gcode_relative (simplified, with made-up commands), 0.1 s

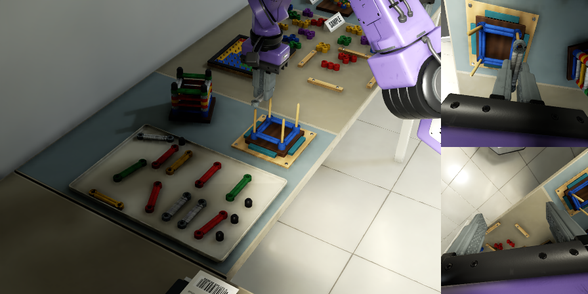R 358 8 1042, 0 0 -100, 0 100 0, 94. L 479 273 906, 0 0 -100, 87 49 0, 14. Base. Camera -453 886 1622, 69 -37 -62, -48 -88 0

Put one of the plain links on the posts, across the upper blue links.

T2 G91 G1 X0.2 Y-0.6 Z-1.0 A0.0 B0.0 C0.0 S9.6
